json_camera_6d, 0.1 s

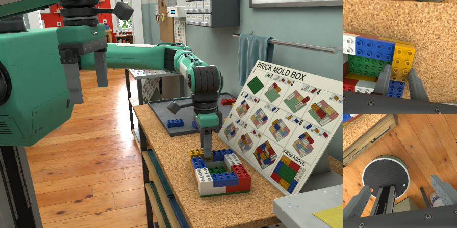R -160 -51 602, 5 94 34, -18 34 -92, 110. L 100 104 874, 6 94 33, -12 -33 94, 30. Base. Camera 451, -5 -94 -33
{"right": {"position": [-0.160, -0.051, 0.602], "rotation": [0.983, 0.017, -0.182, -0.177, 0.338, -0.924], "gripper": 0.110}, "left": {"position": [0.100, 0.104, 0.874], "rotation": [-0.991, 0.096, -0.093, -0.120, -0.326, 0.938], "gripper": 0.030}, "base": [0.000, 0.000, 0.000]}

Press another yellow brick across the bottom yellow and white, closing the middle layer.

{"right": {"position": [-0.160, -0.051, 0.602], "rotation": [0.983, 0.017, -0.182, -0.177, 0.337, -0.925], "gripper": 0.110}, "left": {"position": [0.100, 0.113, 0.877], "rotation": [-0.991, 0.101, -0.092, -0.120, -0.323, 0.939], "gripper": 0.000}, "base": [0.000, 0.000, 0.000]}
